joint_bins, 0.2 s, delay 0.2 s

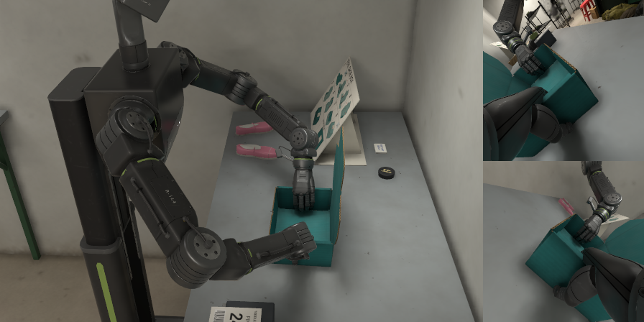R joints 47 46 -80 93 100 -42 -64, 434 -108 17, 2 12 -99, 3 99 12, 9, tips 13 27 103, 17 46 103, 3 52 104, -10 51 101, -24 50 92. L joints 46 44 -73 91 88 -53 -59, 441 129 14, 1 4 -100, 3 100 4, 5, tips 13 -32 103, 17 -48 104, 4 -50 103, -11 -49 101, -23 -54 91. Torso joints 833. Base. Camera 436 -1170 990, -10 84 -53, 99 10 -5

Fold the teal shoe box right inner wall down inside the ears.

128 128 128 128 128 128 128 0 128 128 128 128 130 128 128 128 128 128 128 128 128 128 128 128 128 128 128 128 128 128 2 128 128 128 128 128 128 128 128 128 128 128 128 128 128 128 128 128 128 128
